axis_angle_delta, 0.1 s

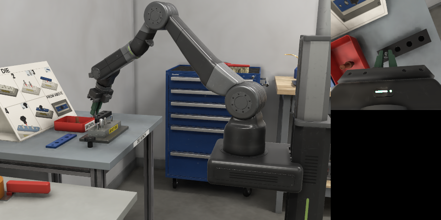R 743 -237 47, 41 -14 -90, -33 -94 0, 13. Base. Camera 9 1271 428, 25 -94 -22, -97 -26 0

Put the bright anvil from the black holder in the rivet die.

position: 0.0 -0.1 0.6; rotation: -0.57 -0.82 0.09 0.1; gripper: 0.7
base: 0.0 0.0 0.0
